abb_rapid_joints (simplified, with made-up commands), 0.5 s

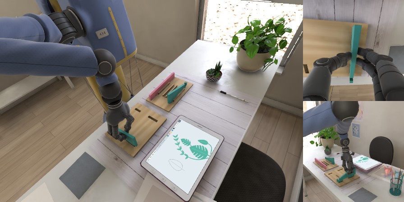R joints 125 51 -134 129 -70 5 -113, 590 -347 75, 1 -9 -100, 5 -99 9, 6, tips 0 -14 176, 15 14 178, -15 14 178. Torso joints 547. Base. Camera 1013 -506 698, -53 45 -72, 73 67 -12
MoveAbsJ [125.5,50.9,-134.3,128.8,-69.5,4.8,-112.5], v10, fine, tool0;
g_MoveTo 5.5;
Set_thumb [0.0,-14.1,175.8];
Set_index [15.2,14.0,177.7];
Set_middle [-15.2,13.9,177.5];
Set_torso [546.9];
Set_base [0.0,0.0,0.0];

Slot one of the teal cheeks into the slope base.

MoveAbsJ [122.8,52.0,-131.5,128.6,-71.3,3.8,-112.8], v30, fine, tool0;
g_MoveTo 0.0;
Set_thumb [0.0,11.5,162.0];
Set_index [15.2,-6.9,168.6];
Set_middle [-15.2,-5.8,168.1];
Set_base [0.0,0.1,0.0];
